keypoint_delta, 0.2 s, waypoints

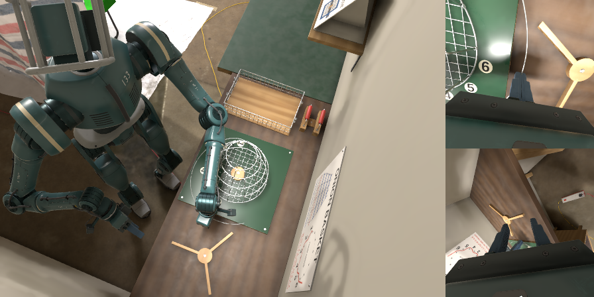R -265 1169 219, 56 76 -33, -54 64 55, 45. L -12 1254 288, 5 100 0, -40 2 -92, 0. Base. Camera 1297, 3 91 42, 100 -3 0

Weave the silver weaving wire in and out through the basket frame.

R500500500 L498461511499499483502501481 B500500500
